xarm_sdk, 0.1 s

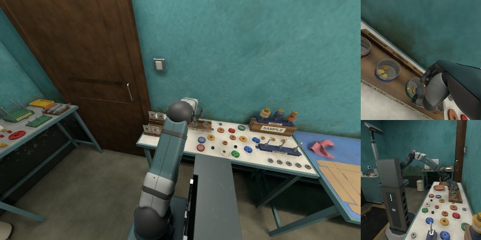R -28 -679 849, 0 0 -100, -15 -99 0, 8, tips 17 30 107, 18 64 108, 7 43 71. Base. Head -79 39. Camera -44 89 1497, 14 -76 -63, -98 -19 0
arm.set_servo_cartesian([-28.1, -678.9, 849.1, 179.8, 0.1, -8.6])
arm.set_gripper_position(73)
arm.move_thumb(17.1, 30.1, 106.7)
arm.move_index(17.6, 63.5, 108.0)
arm.move_middle(6.7, 43.2, 71.2)
base.move(0.0, 0.0, 0.0)
head.move(-79.3, 39.3)

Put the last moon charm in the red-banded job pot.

arm.set_gripper_position(77)
arm.move_thumb(17.1, 30.3, 106.5)
arm.move_index(17.6, 63.7, 108.0)
arm.move_middle(5.7, 43.2, 73.7)
base.move(0.1, 0.0, 0.0)
